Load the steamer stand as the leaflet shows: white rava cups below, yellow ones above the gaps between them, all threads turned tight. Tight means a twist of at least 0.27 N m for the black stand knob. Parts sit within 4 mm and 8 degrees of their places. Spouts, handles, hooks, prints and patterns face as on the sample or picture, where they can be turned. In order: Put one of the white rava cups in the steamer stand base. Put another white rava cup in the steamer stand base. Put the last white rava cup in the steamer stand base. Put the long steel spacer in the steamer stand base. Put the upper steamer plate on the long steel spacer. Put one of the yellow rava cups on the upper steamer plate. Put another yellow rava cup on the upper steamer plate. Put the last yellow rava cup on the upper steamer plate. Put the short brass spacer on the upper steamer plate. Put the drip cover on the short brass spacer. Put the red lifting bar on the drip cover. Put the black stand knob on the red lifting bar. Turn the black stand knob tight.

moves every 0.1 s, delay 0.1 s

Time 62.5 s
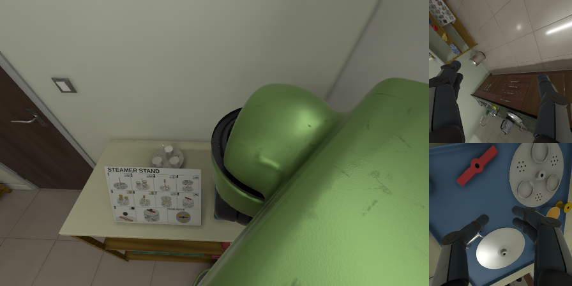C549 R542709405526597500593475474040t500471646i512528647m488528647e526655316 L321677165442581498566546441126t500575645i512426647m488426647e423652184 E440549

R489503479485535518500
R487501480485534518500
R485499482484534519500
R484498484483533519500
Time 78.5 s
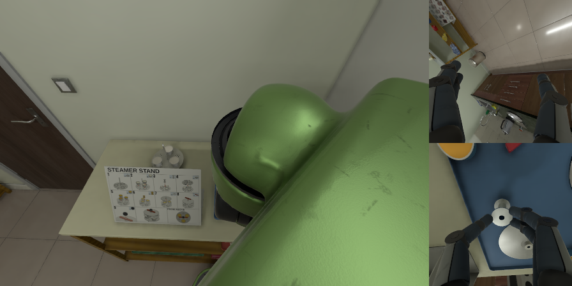C549 R520712400500600500600500494028t500478645i512522646m488523647e523656314 L321677165442581498566546441126t500575645i512426647m488426647e423652184 E440549

R440465508500497500500
R435466509500497500500
R433467509500497501500
R433468509500497501500
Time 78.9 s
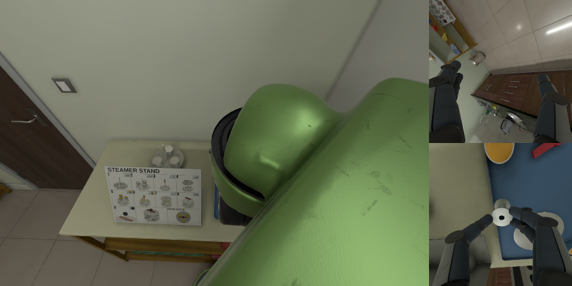C549 R505703403501600500600499497028t500478645i512522646m488523647e519655316 L321677165442581498566546441126t500575645i512426647m488426647e423652184 E440549

R432469509500496501500
R432469510500496501500
R432470509500496500500
R432469510500496500500
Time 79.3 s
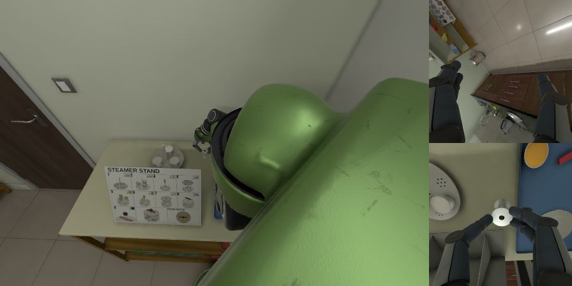C549 R484694406500600500600500500028t500478645i512522646m488523647e513653322 L321677165442581498566546441126t500575645i512426647m488426647e424652184 E440549

R432469509
R432469509500497501500
R432469509500497501500
R432470509500496501500
